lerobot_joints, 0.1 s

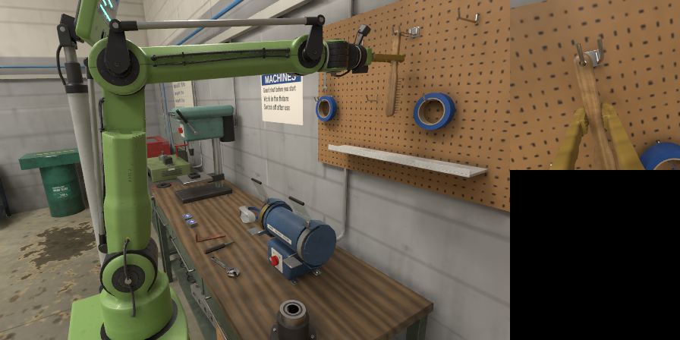R joints 11 5 87 90 9 90, 908 -121 832, 100 -3 -2, -3 -100 0, 16. Torso joints 395. Camera 41 -761 744, 45 86 -26, 88 -48 -5
{"j1.pos": 10.8, "j2.pos": 5.3, "j3.pos": 86.7, "j4.pos": 89.7, "j5.pos": 9.0, "j6.pos": 90.3, "grip.pos": 17, "t1.pos": 395.3}

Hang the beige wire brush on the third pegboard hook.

{"j1.pos": 10.5, "j2.pos": 6.4, "j3.pos": 86.6, "j4.pos": 90.0, "j5.pos": 8.8, "j6.pos": 90.1, "grip.pos": 14, "t1.pos": 395.3}
